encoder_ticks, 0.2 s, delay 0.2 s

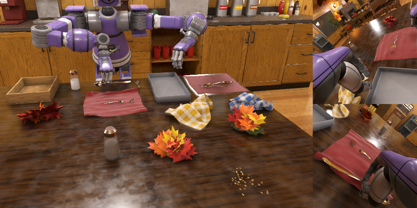R joints 121 30 -100 128 43 -88 98, 463 -16 799, 1 0 -100, 100 6 1, 0, tips 17 38 106, 19 52 108, 7 44 67, -10 41 59. L joints 120 73 -79 91 116 -56 -38, 569 315 909, 11 -13 -98, -66 73 -17, 12, tips 15 -33 125, 21 -60 126, 4 -60 125, -13 -61 122. Torso joints 293. Base. Camera 1669 21 1258, -89 15 -44, 17 99 0
3421,2390,915,3501,2533,1052,3165,0,17,38,106,19,52,108,7,44,67,-10,41,59,3413,2881,1144,3078,3362,1406,1617,12,15,-33,125,21,-60,126,4,-60,125,-13,-61,122,293,0,0,2048

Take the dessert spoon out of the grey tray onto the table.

3400,2380,902,3585,2508,984,3233,0,18,40,105,20,47,105,7,44,66,-10,41,59,3407,2760,1130,2997,3397,1389,1531,12,15,-33,125,21,-60,126,4,-61,126,-13,-61,122,293,0,0,2048
